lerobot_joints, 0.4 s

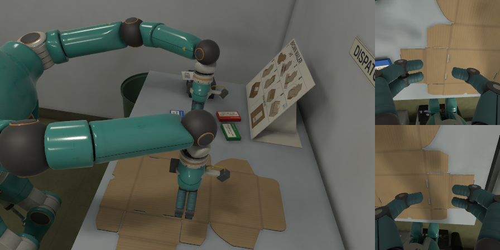R joints 139 56 -104 60 -58 86 -62, 648 -203 933, -1 10 -100, 1 -100 -10, 45, tips 0 -32 130, 12 30 130, -12 30 130. L joints 131 49 -84 59 -72 93 -50, 645 127 930, -1 -9 -100, 1 -100 9, 45, tips 0 32 129, 12 -30 131, -12 -30 130. Torso joints 336. Base. Camera 636 -742 1537, -1 81 -58, 99 10 12
{"right_j1.pos": 138.8, "right_j2.pos": 56.2, "right_j3.pos": -104.5, "right_j4.pos": 60.0, "right_j5.pos": -57.9, "right_j6.pos": 86.3, "right_j7.pos": -61.8, "right_grip.pos": 36, "right_thumb_x.pos": 0.0, "right_thumb_y.pos": -32.0, "right_thumb_z.pos": 129.7, "right_index_x.pos": 11.5, "right_index_y.pos": 30.4, "right_index_z.pos": 130.1, "right_middle_x.pos": -11.5, "right_middle_y.pos": 30.4, "right_middle_z.pos": 130.1, "left_j1.pos": 130.6, "left_j2.pos": 48.6, "left_j3.pos": -83.7, "left_j4.pos": 58.8, "left_j5.pos": -71.6, "left_j6.pos": 93.1, "left_j7.pos": -50.2, "left_grip.pos": 35, "left_thumb_x.pos": 0.0, "left_thumb_y.pos": 31.6, "left_thumb_z.pos": 129.5, "left_index_x.pos": 11.5, "left_index_y.pos": -30.1, "left_index_z.pos": 130.5, "left_middle_x.pos": -11.5, "left_middle_y.pos": -30.1, "left_middle_z.pos": 130.5, "t1.pos": 336.4, "forward.pos": 0.0, "left.pos": 0.0, "turn_left.pos": 0.0}

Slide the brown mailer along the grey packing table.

{"right_j1.pos": 137.7, "right_j2.pos": 55.3, "right_j3.pos": -104.9, "right_j4.pos": 63.8, "right_j5.pos": -59.4, "right_j6.pos": 83.1, "right_j7.pos": -58.0, "right_grip.pos": 37, "right_thumb_x.pos": 0.0, "right_thumb_y.pos": -32.0, "right_thumb_z.pos": 129.3, "right_index_x.pos": 11.5, "right_index_y.pos": 30.3, "right_index_z.pos": 130.7, "right_middle_x.pos": -11.5, "right_middle_y.pos": 30.3, "right_middle_z.pos": 130.7, "left_j1.pos": 129.0, "left_j2.pos": 53.4, "left_j3.pos": -83.8, "left_j4.pos": 64.8, "left_j5.pos": -72.3, "left_j6.pos": 91.9, "left_j7.pos": -49.7, "left_grip.pos": 36, "left_thumb_x.pos": 0.0, "left_thumb_y.pos": 31.7, "left_thumb_z.pos": 129.4, "left_index_x.pos": 11.5, "left_index_y.pos": -30.4, "left_index_z.pos": 130.6, "left_middle_x.pos": -11.5, "left_middle_y.pos": -30.4, "left_middle_z.pos": 130.6, "t1.pos": 336.4, "forward.pos": 0.0, "left.pos": 0.2, "turn_left.pos": 0.0}
